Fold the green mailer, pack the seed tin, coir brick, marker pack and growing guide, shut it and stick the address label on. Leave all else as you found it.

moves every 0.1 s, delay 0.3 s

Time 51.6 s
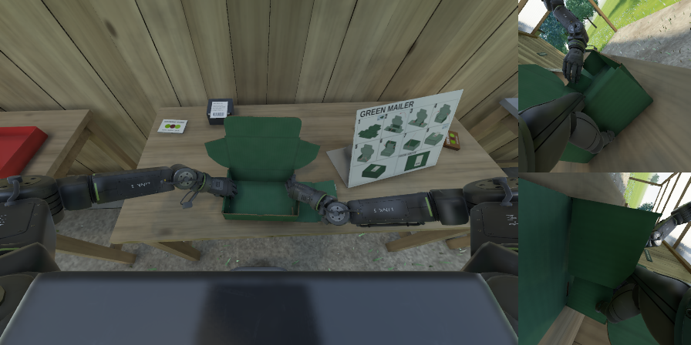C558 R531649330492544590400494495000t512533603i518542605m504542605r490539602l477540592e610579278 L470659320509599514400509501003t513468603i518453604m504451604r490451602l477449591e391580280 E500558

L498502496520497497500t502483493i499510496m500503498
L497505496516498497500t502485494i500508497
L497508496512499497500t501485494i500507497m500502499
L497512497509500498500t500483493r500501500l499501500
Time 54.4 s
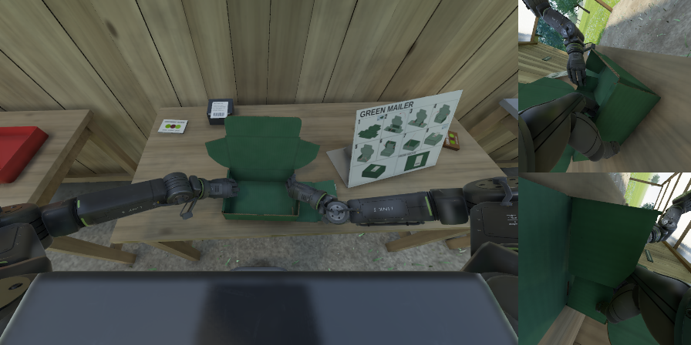C558 R531649331493544589400495494000t512534603i518542606m504542605r490539602l477540592e610579279 L470650321503592540400504498039t513486604i517435605m504434605r489434602l477432592e387585269 E500558

L544486500487489491500
R502505501 L556500500
L547506499
L529504499499499499500
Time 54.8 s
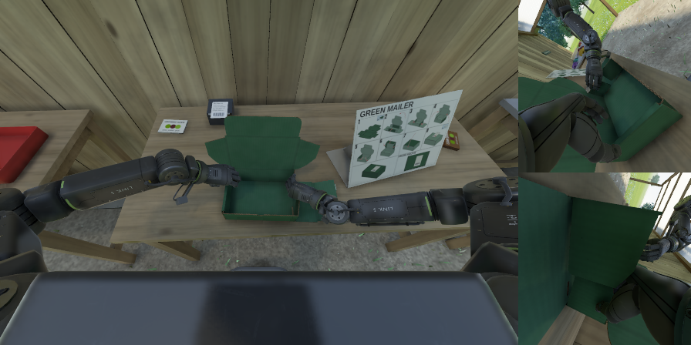C558 R531649331493544589400495494000t512534603i518542606m503542605r489539602l477540592e610579279 L473634321504597526400506493043t513489604i518433605m504433605r489433602l477430591e386579273 E500558

hold
hold
hold
hold
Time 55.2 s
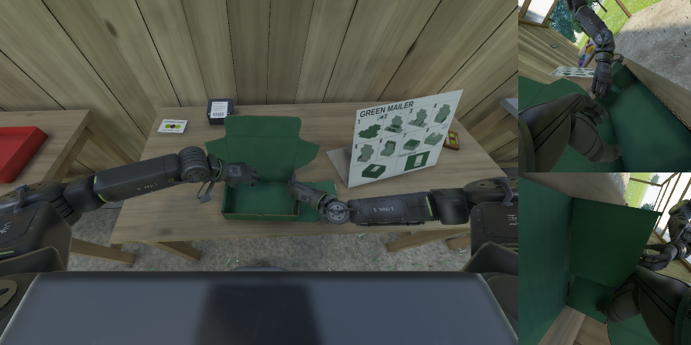C558 R531649330492544589400494494000t512534603i518542606m503542605r489539602l477540592e610578279 L487634320507598520401510486044t513489604i518433605m504432605r489432602l477430591e395586280 E500558

hold
Re500505496
R501505501e503511488
Re505517479
Re505521475
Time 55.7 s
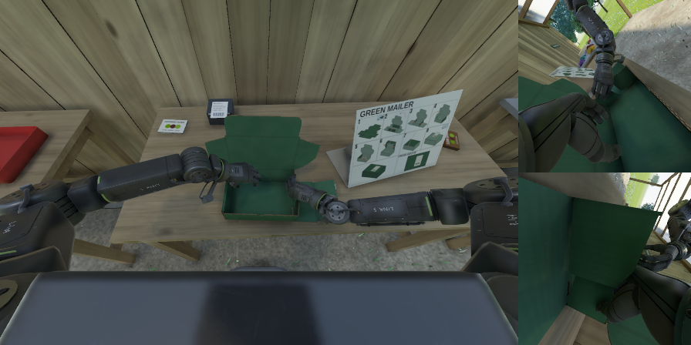C558 R531649331492544589400494494000t512534603i518542606m503542605r489539602l477540592e610578279 L489634320507598519402510486044t513489604i518433605m504432605r489432602l477430591e395586280 E500558

Re504522473
Re503522473
R501505501t502522490i498485494m501493497r501497498e501518478 L501512500t500494500i500505500m500505500r500506500l500507500
R499505501t500501500i500499500m500499500r500500501 L503531501t500488500i500511500m500510500r500511500l500512500e509519493
